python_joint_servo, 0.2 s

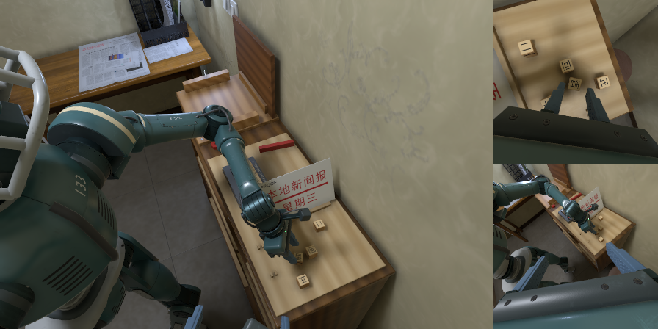R joints 71 42 -41 101 -65 89 -28, 429 -96 1230, -10 76 -64, 99 5 -10, 110. L joints 56 45 -76 109 -137 76 63, 489 180 907, 40 -1 -91, -2 -100 0, 40. Torso joints 470. Base. Camera 497 -215 1697, -18 65 -74, 98 17 -8
right.servo_j([1.242, 0.726, -0.710, 1.765, -1.129, 1.556, -0.492])
right.gripper.move(0.110)
left.servo_j([0.979, 0.792, -1.326, 1.902, -2.385, 1.324, 1.107])
left.gripper.move(0.040)
torso.move(0.470)
base.move(0.000, 0.000, 0.000)

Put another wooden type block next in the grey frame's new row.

left.servo_j([0.970, 0.790, -1.330, 1.880, -2.390, 1.300, 1.090])
